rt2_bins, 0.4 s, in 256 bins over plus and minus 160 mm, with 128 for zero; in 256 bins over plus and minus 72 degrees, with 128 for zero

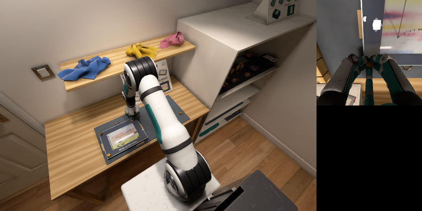R 615 -19 47, -1 0 -100, 82 57 -1, 16, tips 0 -15 147, 15 -5 147, 10 13 147, -10 13 147, -14 -5 147. Base. Head -32 50. Camera 8 146 911, 54 -34 -77, -53 -85 0

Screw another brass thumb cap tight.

0 128 128 128 128 127 47 253 128 128 128 128 128 128 128 128 128 128 128 128 128 128 128 128 128 128 128 128
